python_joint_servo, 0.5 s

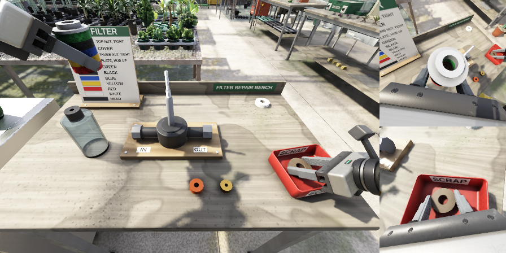R joints 89 104 -114 136 64 -28 10, 360 -302 20, 61 35 -71, 50 -87 0, 53. L joints 112 72 -84 116 107 -66 3, 449 212 270, 50 -50 -71, -70 -71 0, 54. Torso joints 364. Base. Head 0 43. Camera 123 0 391, 73 0 -69, 0 -100 0
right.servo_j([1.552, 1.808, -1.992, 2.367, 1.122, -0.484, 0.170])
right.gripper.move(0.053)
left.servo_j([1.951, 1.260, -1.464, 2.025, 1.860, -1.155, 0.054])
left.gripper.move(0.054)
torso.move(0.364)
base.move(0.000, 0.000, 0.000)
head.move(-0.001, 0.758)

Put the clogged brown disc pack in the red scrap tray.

right.servo_j([1.551, 1.806, -1.995, 2.366, 1.119, -0.482, 0.174])
right.gripper.move(0.064)
left.gripper.move(0.048)
